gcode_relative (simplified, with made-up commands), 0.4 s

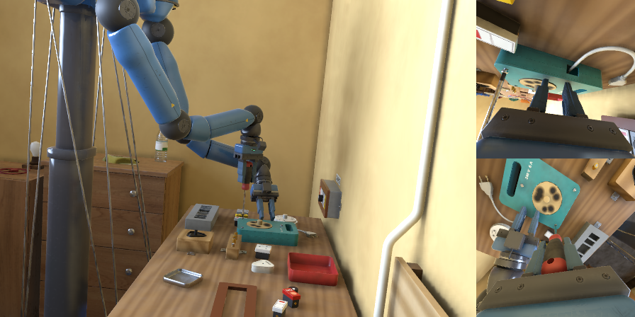R 441 168 188, -1 1 -100, -74 -67 0, 33. L 527 174 60, 19 -68 -70, 96 26 1, 29. Base. Camera 532 -1525 489, -7 99 -14, 99 9 9

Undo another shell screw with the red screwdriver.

T1 G91 G1 X0.1 Y-0.7 Z11.0 A-0.2 B0.2 C-6.2 S0.0
